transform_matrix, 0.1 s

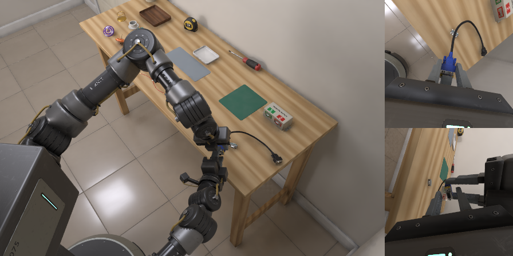R 563 363 134, 12 96 -26, -22 28 93, 35. L 565 394 136, 25 24 -94, 97 -6 25, 33. Camera 606 -215 1049, -13 59 -79, 99 13 -6
right matrix: -0.968 -0.223 0.119 0.563 0.053 0.281 0.958 0.363 -0.247 0.934 -0.260 0.134; gripper: 0.035
left matrix: -0.005 0.968 0.251 0.565 0.970 -0.057 0.236 0.394 0.243 0.245 -0.939 0.136; gripper: 0.033

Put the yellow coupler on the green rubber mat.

right matrix: -0.967 -0.223 0.120 0.560 0.054 0.282 0.958 0.338 -0.247 0.933 -0.261 0.140; gripper: 0.036
left matrix: -0.005 0.968 0.252 0.568 0.970 -0.057 0.237 0.415 0.243 0.246 -0.938 0.136; gripper: 0.000
